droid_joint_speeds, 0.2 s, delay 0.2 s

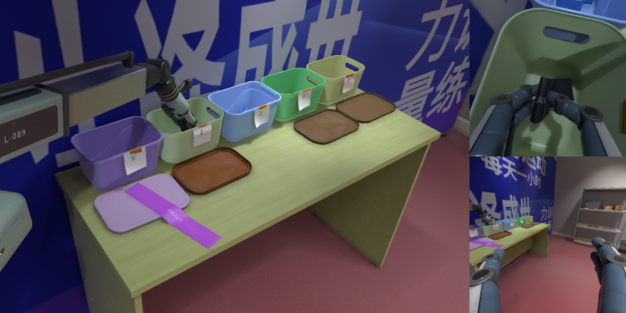R joints 19 79 121 86 -89 -17, 634 -109 1049, 33 94 -7, 94 -32 10, 126, tips 0 -75 146, 12 74 147, -12 74 147. L joints 74 79 257 10 -52 69, 290 905 819, 25 39 -89, 84 -54 0, 0, tips 0 5 143, 12 -11 145, -12 -11 146. Torso joints 661. Camera 554 -231 1567, -8 80 -60, 99 14 6

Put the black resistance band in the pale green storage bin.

[0.00, 0.00, 0.000, 0.00, 0.00, 0.00, 0.00, 0.000, 0.000, 0.000, 0.000, 0.000, 0.000, 0.000, 0.000, 0.000, 0.00, 0.00, 0.000, 0.00, 0.00, 0.00, 0.73, 0.000, 0.031, -0.002, 0.000, -0.026, -0.001, 0.000, 0.000, 0.000, 0.000]
